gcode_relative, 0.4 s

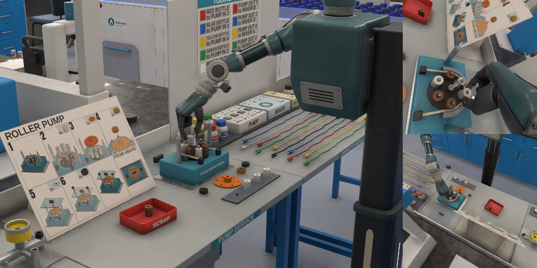R 575 -111 118, -1 -1 -100, 51 86 -1, 8, tips 15 31 124, 16 63 125, 6 45 65, -10 42 57, -21 41 52. Base. Camera -528 1342 768, 56 -76 -33, -81 -59 0

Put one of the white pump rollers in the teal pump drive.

G91 G1 X0.1 Y-0.1 Z-9.3 A0.0 B0.0 C0.0 S0.0
